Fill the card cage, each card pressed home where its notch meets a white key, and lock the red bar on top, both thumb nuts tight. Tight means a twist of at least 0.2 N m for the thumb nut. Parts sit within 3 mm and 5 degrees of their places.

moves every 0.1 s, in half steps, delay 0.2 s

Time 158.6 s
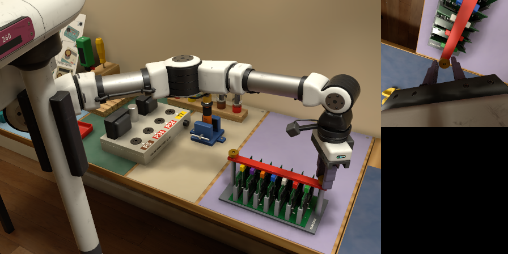C533 R568659430499600499471501596032e489607474

R501500502500372500500
R502500499500372500500
R499500498500372500500
R500500500500370500500
R500500500500370500500
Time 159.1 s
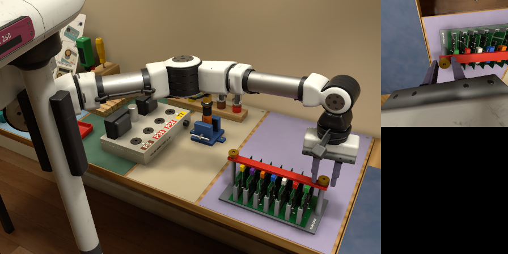C533 R568659430499600499401499516032e489607473

R500500500500370500500
R500500500500372500500
R500500500500372500500
R500500500500372500500
R500500500500370500500
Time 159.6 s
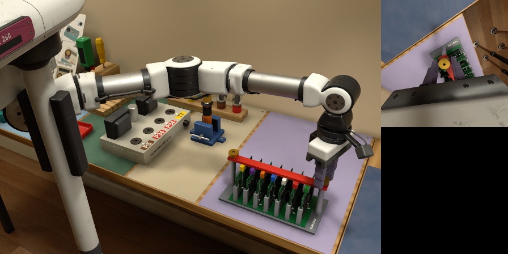C533 R568659430499600499443498418032e489607473

R500500500502370499500
R500500500502372499500
R500500500500372500500
R500500500500370500500
R500500500500370500500
